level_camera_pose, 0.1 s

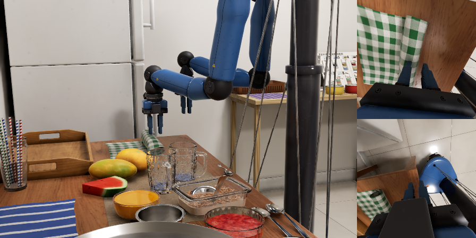R 29 304 1814, -1 100 -1, 97 1 23, 16. L -100 351 1621, 0 100 0, 97 0 23, 28. Base. Camera 1176, 0 18 98, 100 2 0
R507576703499600499597501523016 L475588655500600500597500523028 B500500500

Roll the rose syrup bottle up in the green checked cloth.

L470588654500600499597500523028
